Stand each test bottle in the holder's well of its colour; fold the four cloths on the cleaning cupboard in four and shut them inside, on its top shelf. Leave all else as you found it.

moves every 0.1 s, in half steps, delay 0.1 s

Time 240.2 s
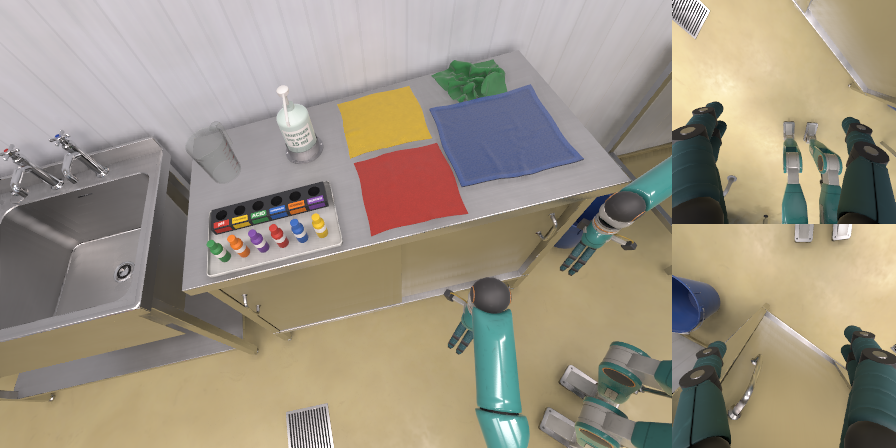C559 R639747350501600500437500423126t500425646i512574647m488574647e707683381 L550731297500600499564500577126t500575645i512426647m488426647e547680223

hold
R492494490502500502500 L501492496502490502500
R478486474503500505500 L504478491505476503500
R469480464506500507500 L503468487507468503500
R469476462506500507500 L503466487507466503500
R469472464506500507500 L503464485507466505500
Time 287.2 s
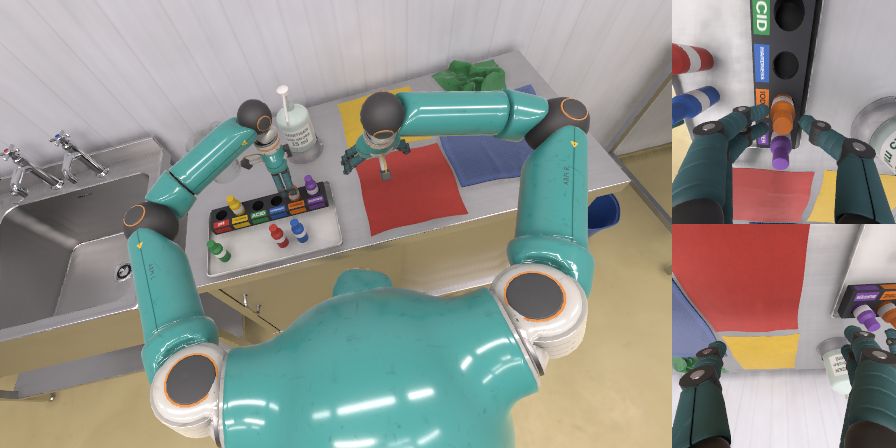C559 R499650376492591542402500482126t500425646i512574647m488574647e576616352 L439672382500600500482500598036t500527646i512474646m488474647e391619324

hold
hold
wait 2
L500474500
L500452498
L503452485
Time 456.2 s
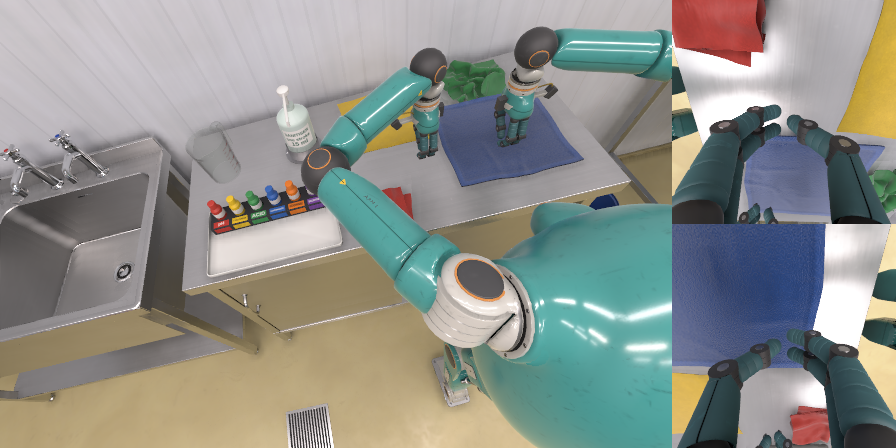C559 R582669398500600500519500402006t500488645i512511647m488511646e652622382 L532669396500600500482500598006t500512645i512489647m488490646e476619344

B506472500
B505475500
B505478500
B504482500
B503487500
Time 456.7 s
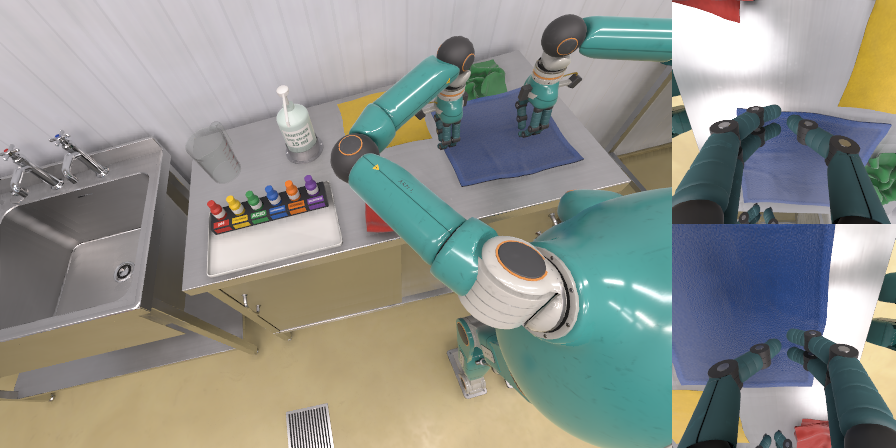C559 R595669404500600500519500402006t500488645i512511647m488511646e666622388 L545669402500600500482500598006t500512645i512489647m488490646e490619350

B502492500
hold
hold
hold
hold
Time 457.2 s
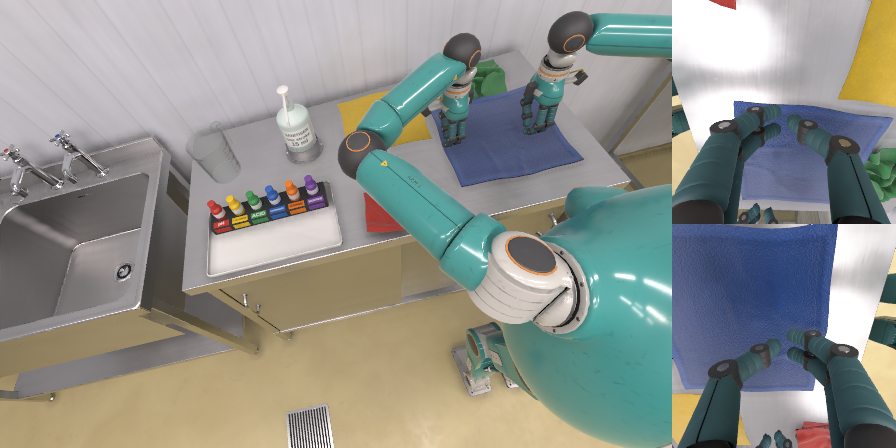C559 R598669405501600500519500402006t500488645i512511647m488511646e670622390 L547669403500600500482500598006t500512645i512489647m488490646e493619351

hold
R508502508t500497500i500503500m500503500 L503502505t500503500i500498500m500497500
R514502517t500488500i500511500m500511500 L505502511t500511500i500489500m500489500
R517504523t500481500i500519500m500519500 L505502513t500519500i500481500m500481500
R517504523t500476500i500524500m500524500 L507504513t500524500i500476500m500476500
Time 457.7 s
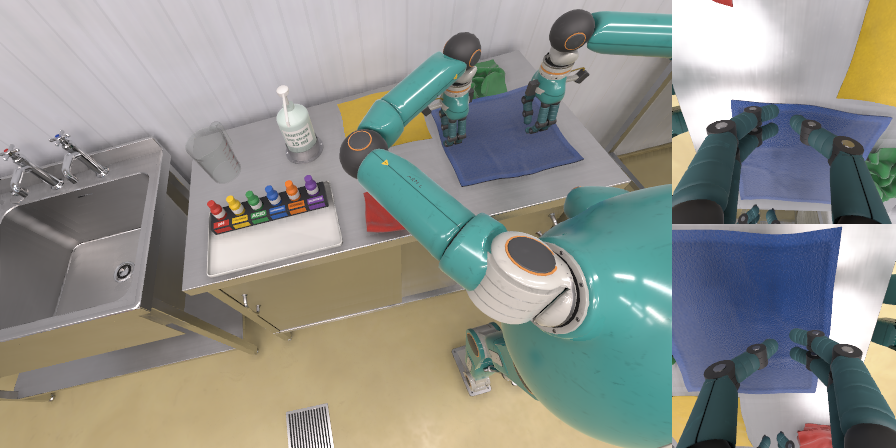C559 R600669407501600500519500402018t500482645i512517647m488516646e671622389 L548669405500600500482500598017t500518645i512484647m488484646e494619352

R519504520 L507504513m500481500
R517502521m500511500 L505502513
R517502521 L505502513
R517504521 L507504513i500498500
R517504523 L507504513
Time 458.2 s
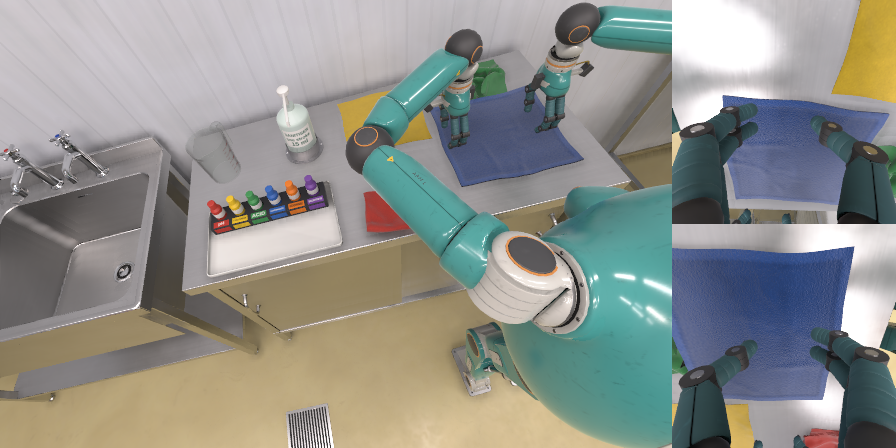C559 R605670413500600500519500402059t500461645i512537647m488537647e674622389 L550670408500600500482500598059t500539645i512463647m488463647e497620354

R517502521 L505502513
R517502521500502500500 L507502513
R517504521 L507504513
R517504523 L505504513
R517502521 L505504513
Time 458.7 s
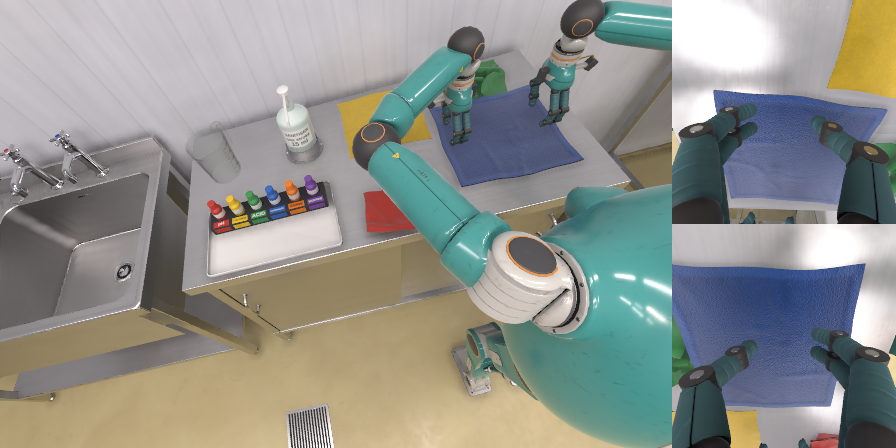C559 R609671419500600500518499402060t500461645i512538647m488538647e676623389 L551671412500600500482500598060t500539645i512462647m488462646e500620356

R517502521 L507502513
R517504521 L505502513
R517504521 L505504513
R517504521 L507504513
R517504523 L507502513
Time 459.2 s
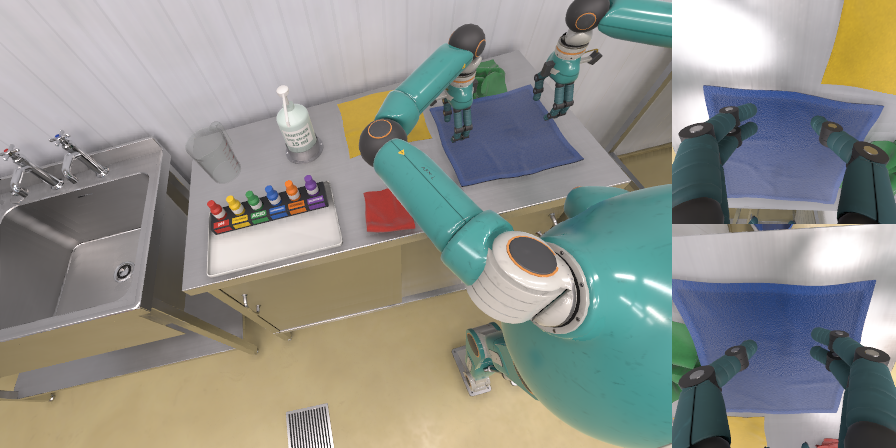C559 R614672425500600499518499402060t500461645i512538647m488538647e678623388 L553672415500600500482500598060t500539645i512462647m488462646e504620358

R517502523 L505502513
R517502521 L505504513
R516504519 L505504513
R511502512 L504502507
hold
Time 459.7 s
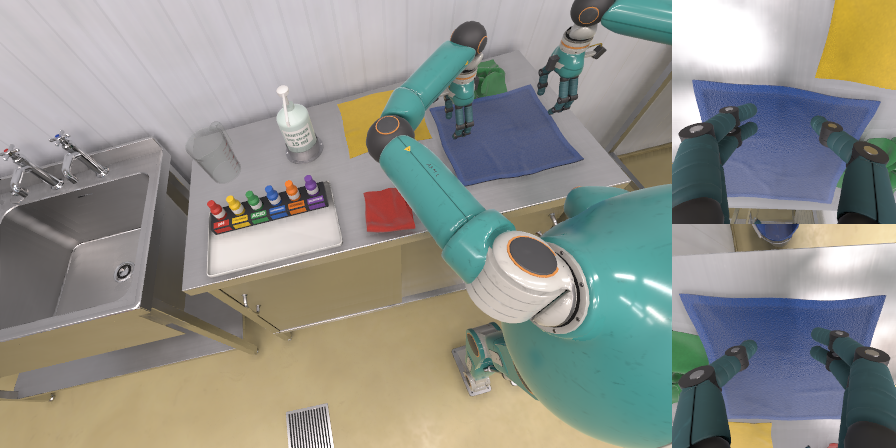C559 R619673430500600499518499402060t500461645i512538647m488538647e679623388 L554673419500600500482500598060t500539645i512462647m488462646e507621360

hold
hold
hold
R506512499500502502500 L501512504500502500500i500501500
R512524499500504502500t500504500i500497500m500497500 L504524507498504500500t500496500i500503500m500503500
R516530500500506500500t500502500i500498500m500498500 L504530509498506500500t500498500i500502500m500502500
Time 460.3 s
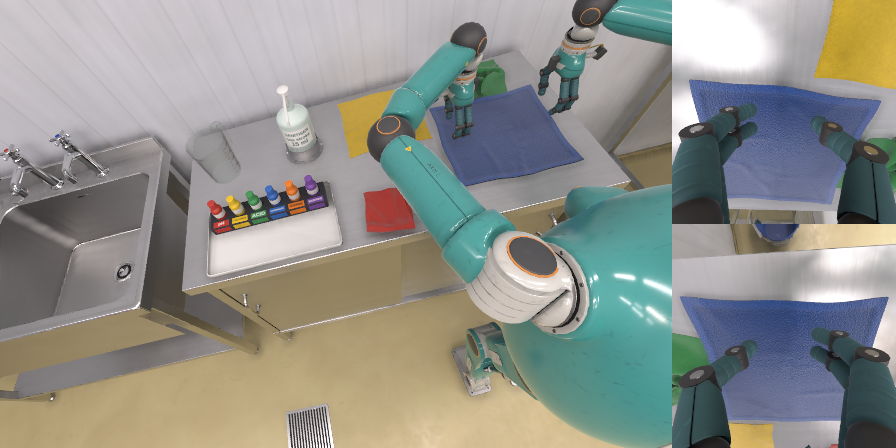C559 R619674430500600500517500401060t500461645i512538647m488538647e680624388 L555674419500600500483500599060t500539645i512463647m488462646e508621360

R515530501t500505500i500496500m500496500 L504528509t500495500i500504500m500504500
R510528500498504500500t500501500i500499500m500499500 L501528506500504500500t500499500i500501500m500501500
R506528499498504500500 L501528504498504500500
R502530500500504500500t500499500 L500530502t500501500i500499500
R500530500t500499500 L500530500500502500500t500501500
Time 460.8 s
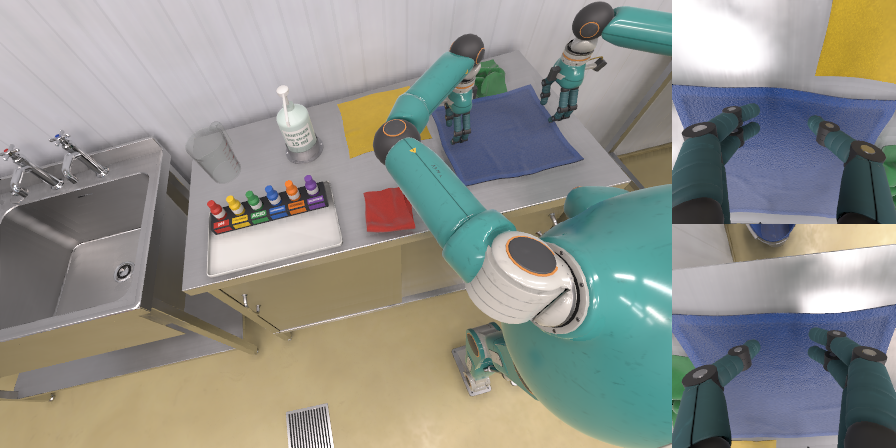C559 R622682430500600499513499401053t500464645i512535647m488535647e683628387 L555682421500600498487502599053t500536645i512465647m488465647e510625362

R500530500 L500530500
R500528500 L500528500
R500518500 L500518500
L500506500
hold
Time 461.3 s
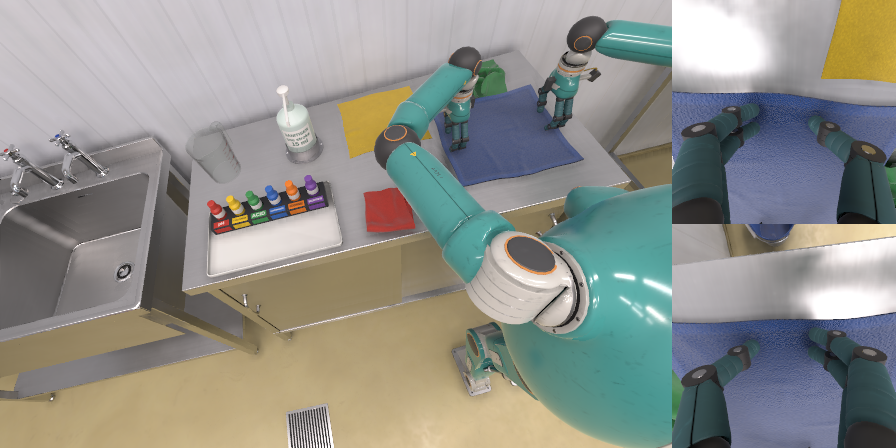C559 R622689430500600499512499401054t500464645i512535647m488535647e683632386 L555689421500600499488501599054t500536645i512465647m488465647e511629361

hold
R500502500
R500504500 L500504500
R500506500 L500506500
R500508500 L500508500
R500508500 L500508500
R500508500 L500508500
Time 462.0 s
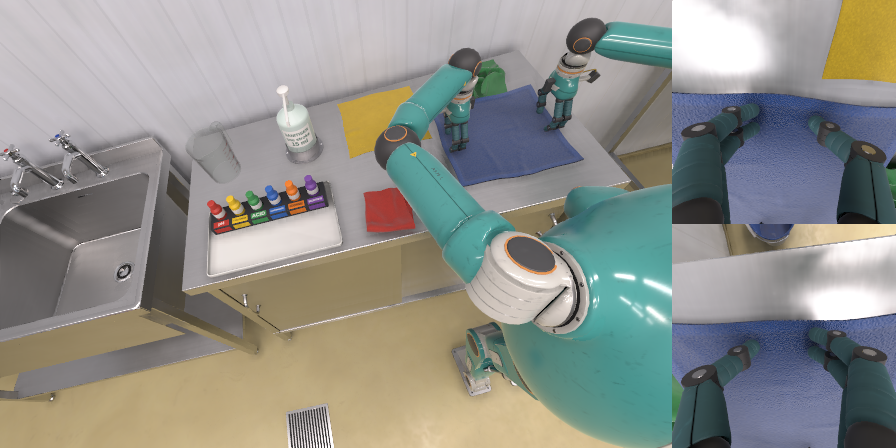C559 R622690430500600499512499401054t500464645i512535647m488535647e683632386 L555690421500600498488502599054t500536645i512465647m488465647e511629361

R500510500m500501500 L500508500
R500510500 L500508500
Rt500504500i500496500m500496500 Lt500496500i500504500m500504500
Rt500505500m500495500 L500508500t500495500i500505500m500505500
Ri500496500
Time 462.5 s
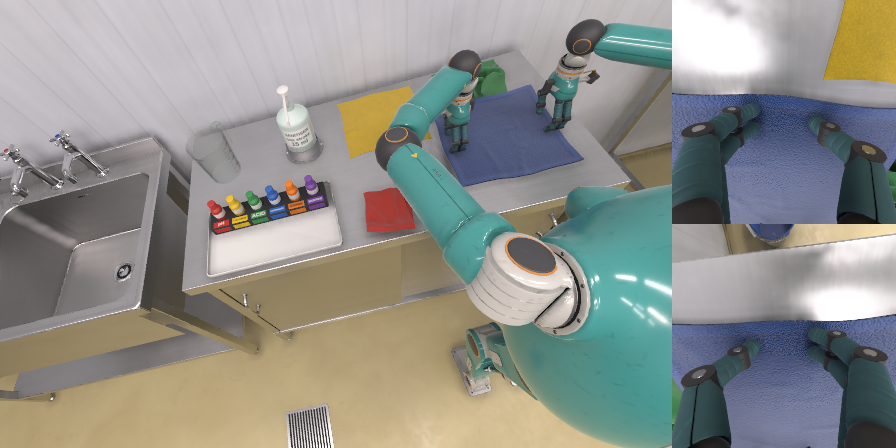C559 R622690430500600499512499401054t500464645i512535646m488535646e683632386 L556691421500600499488501599054t500536645i512465647m488465646e511630361

Rt500505500i500496500m500495500 Lt500495500i500505500m500505500
R500506502t500505500i500496500m500495500 L498506502t500495500i500505500m500505500
Lt500495500
Rt500505500i500496500m500496500 Lt500495500i500505500m500505500
Ri500496501m500496500 Lt500495500
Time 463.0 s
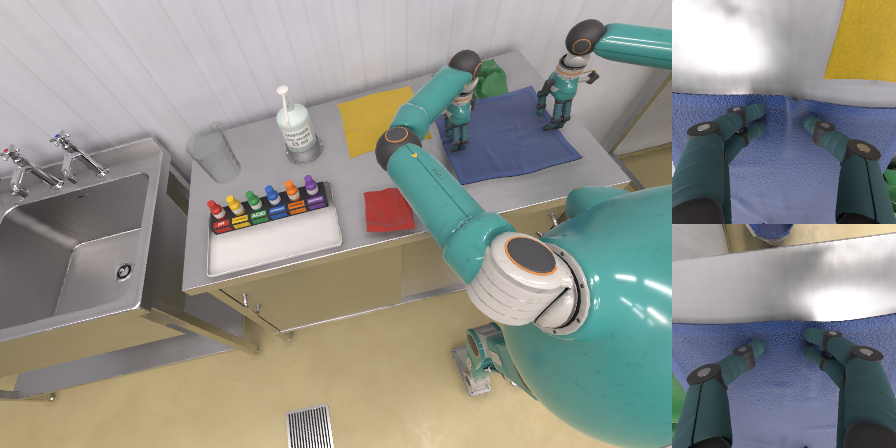C559 R622690430499600499512499401042t500470645i512530646m488529646e683633386 L556691421500600498488502599041t500530645i512471646m488471646e511630361

Rt500505500m500496500 L498504500t500495500i500504500m500504500
Rt500504500i500496500m500496500 Lt500495500i500504500m500504500
Rt500504500i500496500m500496500 Lt500495500i500504500m500504500
Rt500504500i500496500m500496500 L500506502t500495500i500504500m500504500
Rt500504501i500496501m500496501 Lt500496500i500504500m500504500
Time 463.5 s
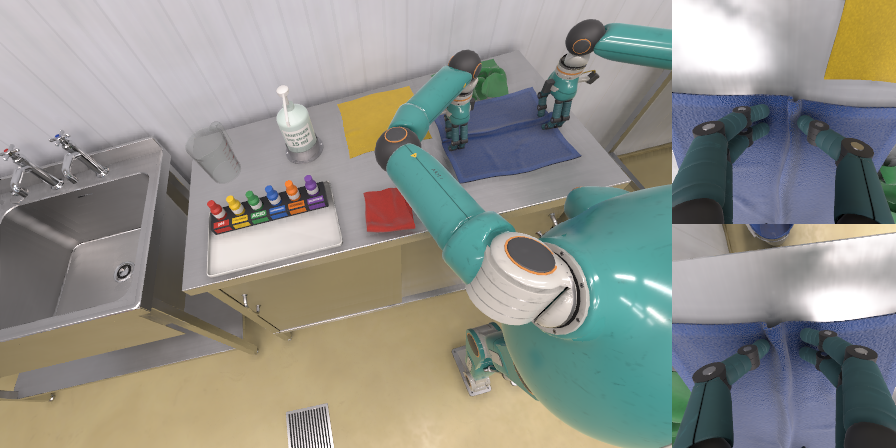C559 R622690430499600499512499401032t500476645i512525646m488524646e683633386 L556691421500600499488501599029t500523645i512477646m488477646e511630361

Rt500504501m500496501 Lt500496500m500504500
Rt500504500i500496500m500496500 L498506500t500496501i500504501m500504501
Rt500506500i500495500m500495500 Lt500496501m500504501
Rt500506500m500495500 L498508500t500496500i500504500m500504500
Rt500505500i500496500m500495500 Lt500494500i500505500m500505500
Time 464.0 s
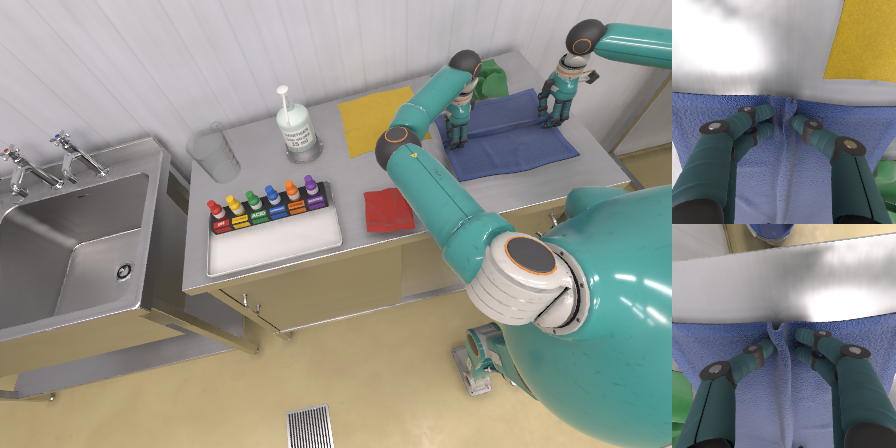C559 R622690430499600500512500401021t500481646i512520646m488519647e683632386 L556691421500600499488501599018t500517646i512482647m488482647e511630361

R502510500t500505500i500496500m500495500 Lt500494500i500505500m500505500
Rt500505500i500496500m500495500 Lt500495500m500505500
Rt500505500i500497501m500495500 Lt500495500i500504500m500505500
R502508502t500504500i500497501m500495500 Lt500495500i500505500m500505500
Rt500504500i500496500m500495500 Lt500497500m500505500
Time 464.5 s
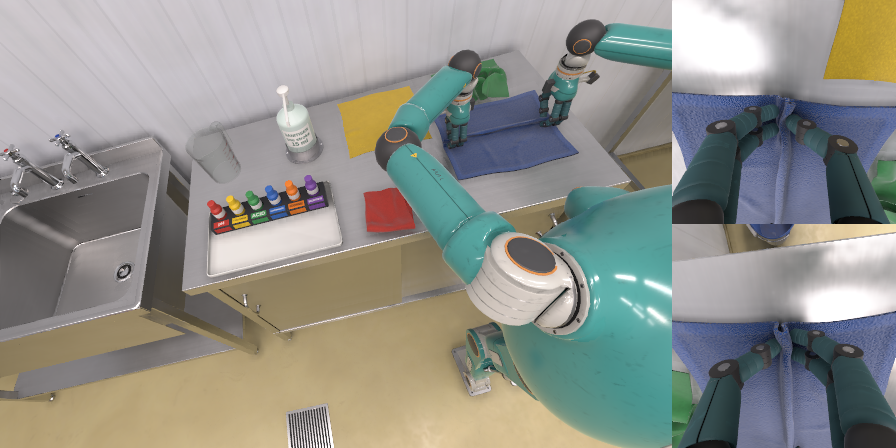C559 R622690430499600500512500401006t500489645i512514646m488512647e683633386 L556691421500600499488501599006t500510646i512487646m488488647e511630361

Rt500505500i500495500m500495500 L500508500t500500499i500505500m500506500
Rt500501500i500495500m500494500 Li500506499m500507499
Rt500500499i500495500m500498499 L498508502i500506499m500502499
Rt500500499i500494500 L498506502i500506499m500500499
R500508502i500494499 Lt500498499
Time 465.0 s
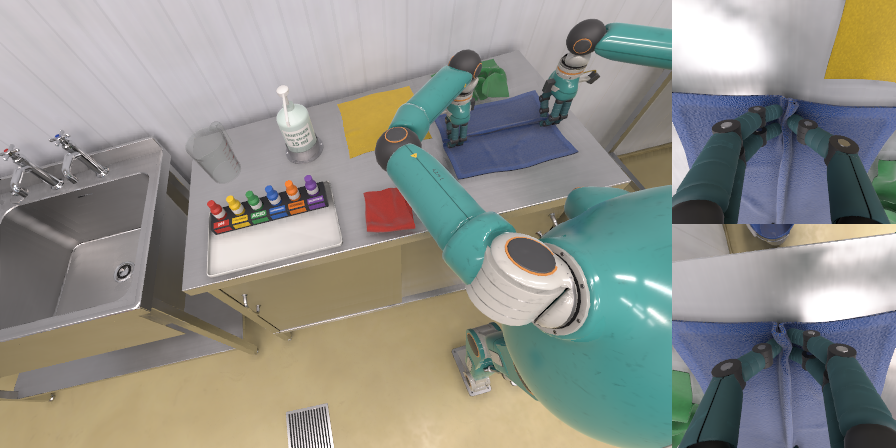C559 R622690430499600499512500401003t500490646i512510647m488510647e683632386 L556690420500600499488501599005t500512646i512491647m488491647e511630361

Ri500499499m500498499 L498508502t500494497i500504498m500505498
Rt500511495i500492496m500491496 Lt500484493i500511495m500513495
Rt500520490i500485493m500484493 Lt500476487i500518491m500520491
R502508502t500526485i500480490m500479490 Lt500474485i500520490m500521490
R502508502
hold
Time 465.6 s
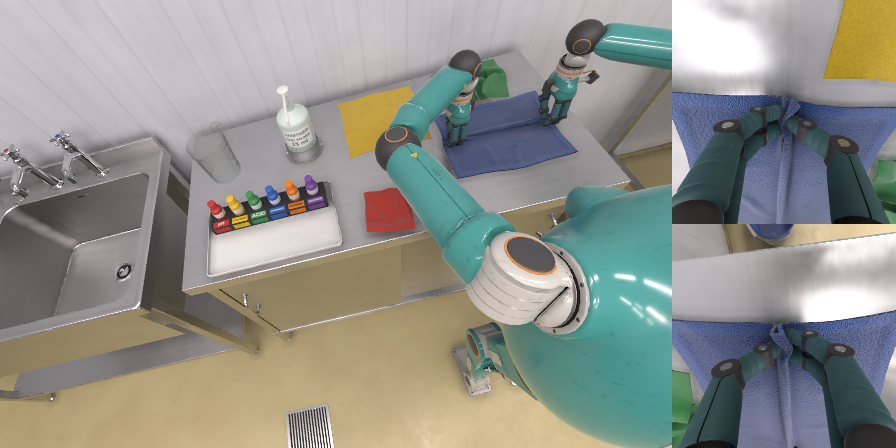C559 R622690430499600500512500401000t500492645i512508646m488508646e683632386 L556691421500600499488501599001t500511645i512492646m488493646e511630361

L498508500
R502510502
hold
L498510500
hold
hold
hold
R502510502
L498508500
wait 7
R502492502 L498490500
R502474502 L498472500500500500500
R500462502 L496460501502500500500
R500458500 L496458499
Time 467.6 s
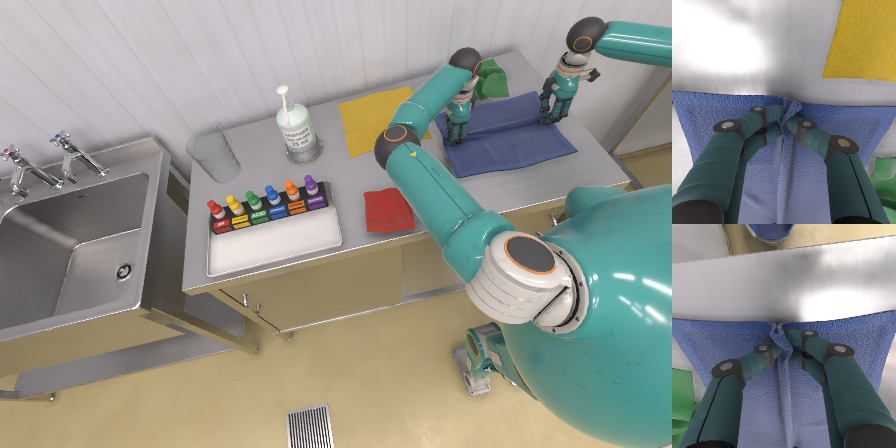C559 R622688430500600499512499401000t500492645i512508646m488508646e683631387 L556688421500600499488501599001t500510645i512492646m488493646e510628362

R500460502502500498500 L496460501502498500500
R501462504504498499500 L497460503504498501500
R499462506504498499500 L497462503504498501500
R497462507506498501500 L495462503506498501500
R494462510506498501500 L493462504509496502500
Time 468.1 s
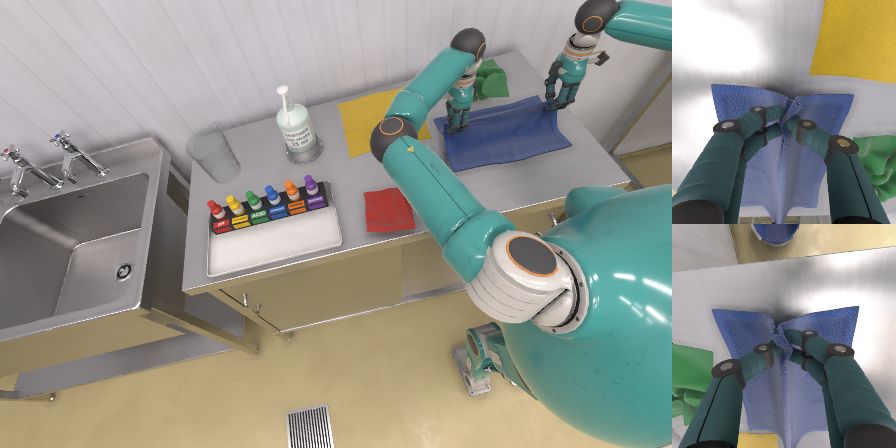C559 R622676431500600502514502401000t500492645i512508646m488508646e682626387 L555676421500600502487498599001t500511645i512492646m488493646e509622361

R492462512508498500500 L491464506509496502500
R493464514509498502500 L492462508506498501500
R493464514509498502500 L492464510506498501500
R493466516509498502500 L492468510509498502500
R492468518511498502500 L490468512513498503500
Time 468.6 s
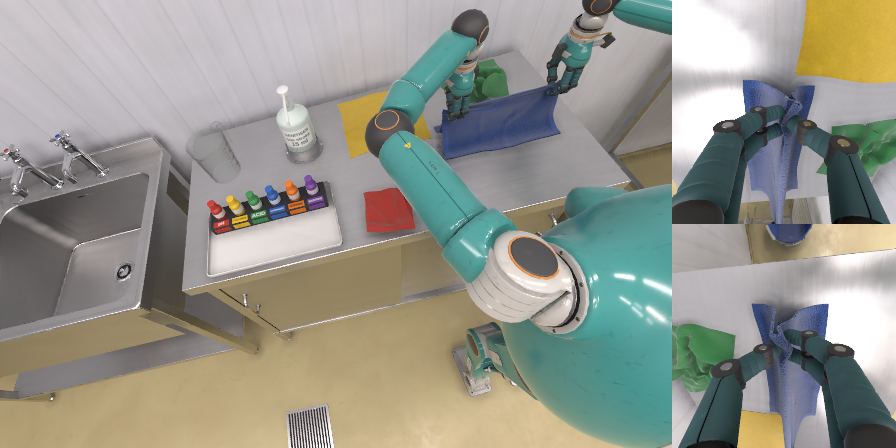C559 R620666434498600510515510402000t500492645i512507646m488508646e682621387 L553666423499600509484491598001t500511645i512492646m488493646e507617360

R492468520513498501500 L492468518513498503500
R491470523513498501500 L490470521511498502500
R491472526511498502500 L491472524513498501500
R491474526511498502500 L491472524513498501500
R496484517 L495484515
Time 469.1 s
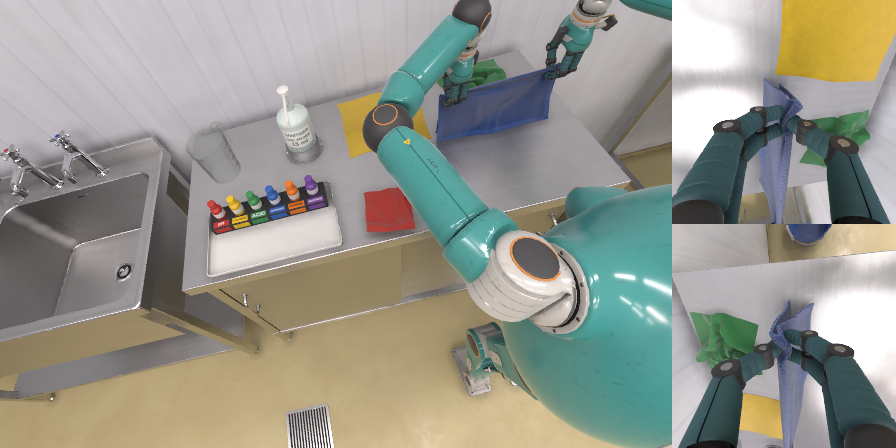C559 R617657440497598520517520404000t500492645i512507646m488508646e679616388 L551657429496598520483479596001t500511645i512492646m488493646e506612359

R499496506 L497496505502500502500
hold
hold
hold
hold
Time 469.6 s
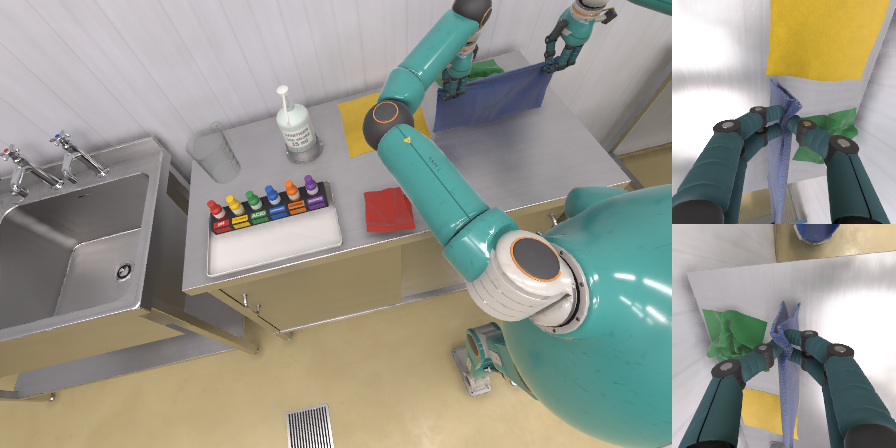C559 R617655443496597523517523404000t500492645i512507646m488508646e678615388 L550655431496597523483476596001t500511645i512493646m488493646e506611359

hold
hold
hold
hold
hold
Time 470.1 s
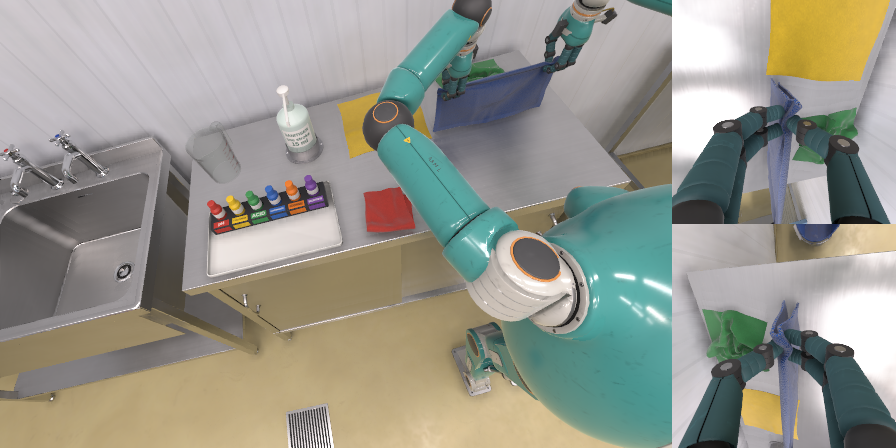C559 R617655443496597523517523404000t500492645i512507646m488508646e679616388 L550655431496597523483476596001t500511645i512493646m488493646e506611359

hold
hold
hold
hold
hold
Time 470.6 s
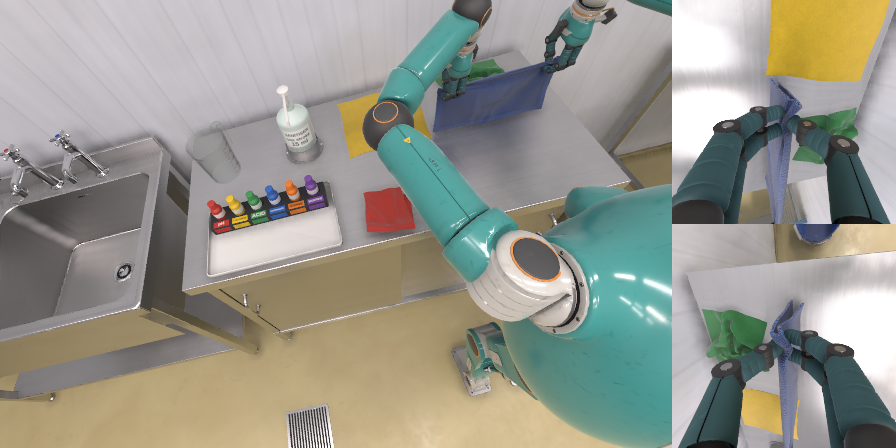C559 R617655443496597523517523404000t500492645i512507646m488508646e679616388 L550655431496597523483476596001t500511645i512493646m488493646e506611359

hold
hold
hold
hold
hold
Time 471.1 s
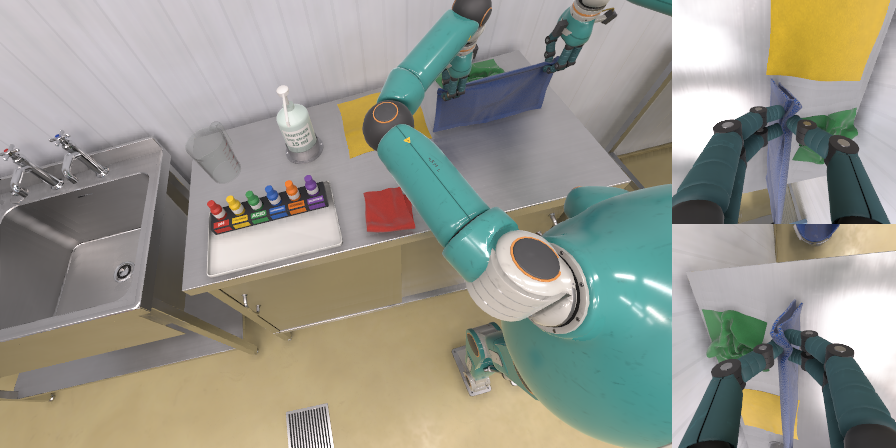C559 R617655443496597523517523404000t500492645i512507646m488508646e679616388 L550655431496597523483476596001t500511645i512493646m488493646e506611359

hold
hold
hold
hold
hold
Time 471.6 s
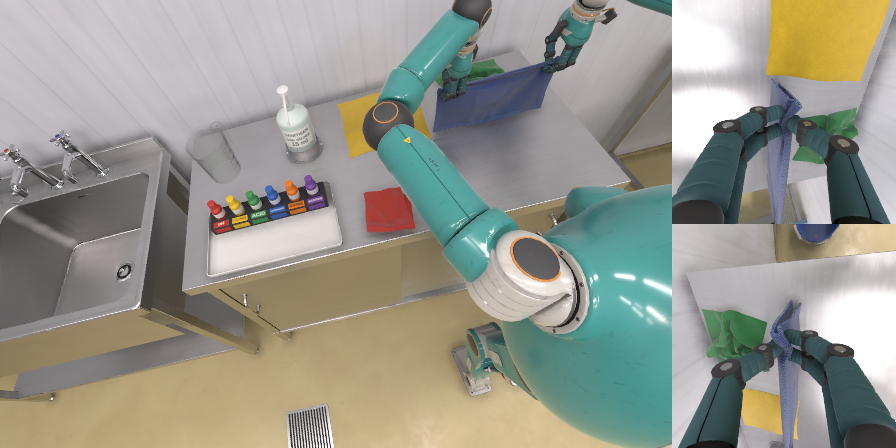C559 R617655443496597523517523404000t500492645i512507646m488508646e679616388 L550655431496597523483476596001t500511645i512493646m488493646e506611359

hold
hold
hold
hold
hold
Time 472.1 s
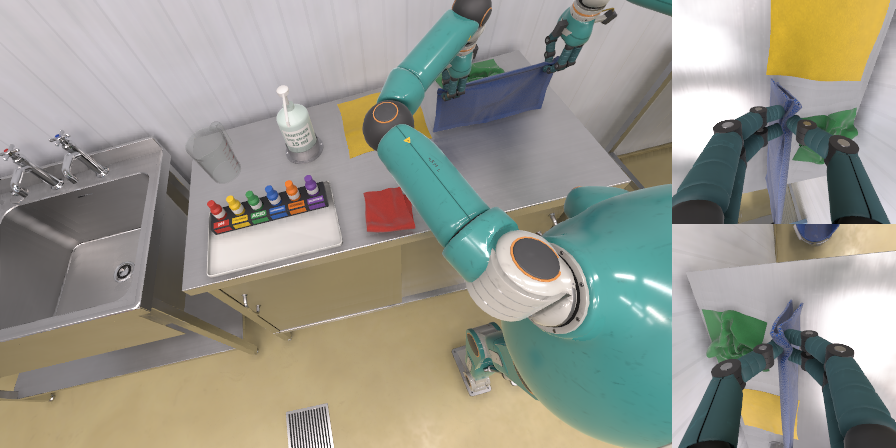C559 R617655443496597523517523404000t500492645i512507646m488508646e679616388 L550655431496597523483476596001t500511645i512493646m488493646e506611359

hold
hold
hold
hold
hold
R504496483 L504496483
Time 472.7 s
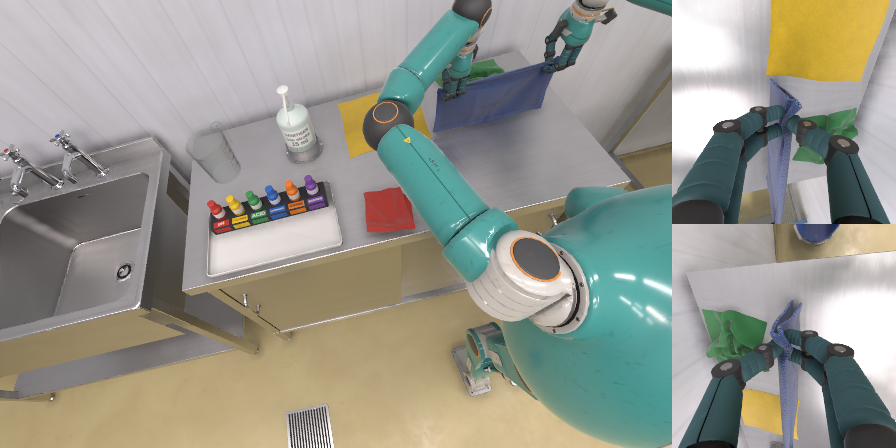C559 R617655443496597523517523404000t500492645i512507646m488508646e679616388 L550655431496597523483476596001t500511645i512493646m488493646e506611359

R508494463 L506494464498500498500
R509492455498500500500e527492492 L509492455496500499500
R509494455 L509494455
R509494457496500499500 L509496457
R509498457 L507498457496500499500
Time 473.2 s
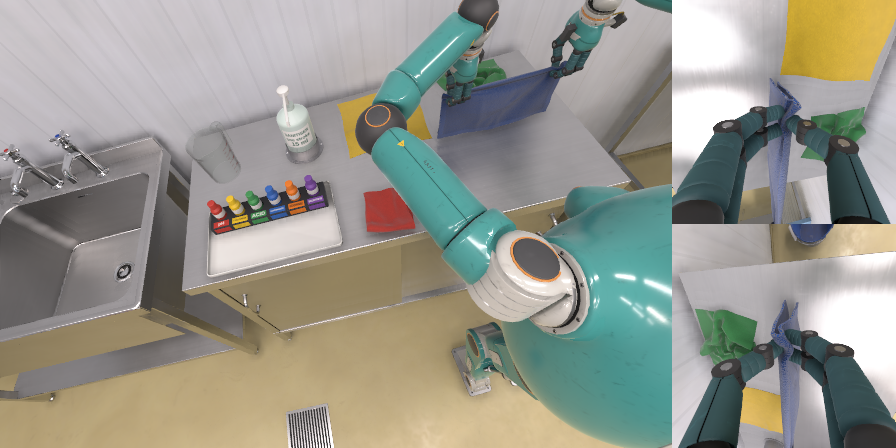C559 R618653434496597522518523404000t500492645i512507646m488508646e684614386 L552653422496597522483478596001t500511645i512493646m488493646e502610357

R507496457 L509496457
R509496457496502501500 L509496455496500499500
R509496457 L509498457
R507498457496500499500 L509498457496500499500
R507500457 L507498457
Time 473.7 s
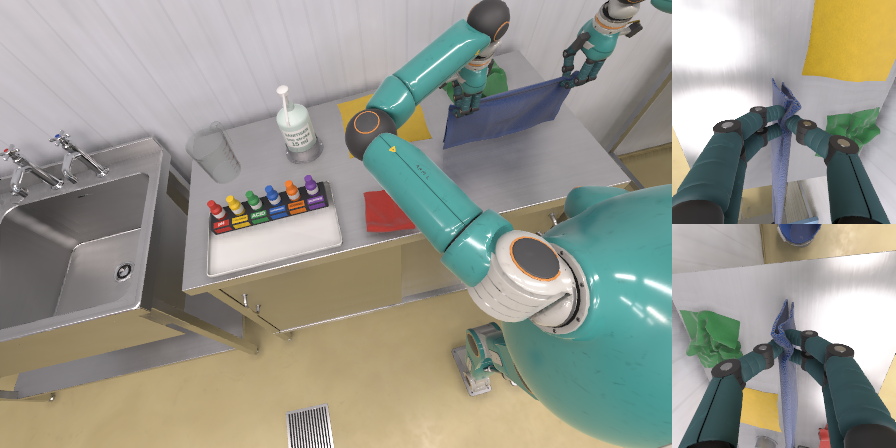C559 R620652422496598519517520403000t500492645i512507646m488508646e689614384 L554652410497598519483480597001t500511645i512492646m488493646e498610354

R509500455496500499500 L509500457496500499500
R510500453494500499500 L510500453494500499500
R510500451494500499500 L509500449494500499500
R509502447494500499500 L511502446494500499500
R510502444493500497500e517492492 L510502444493500497500
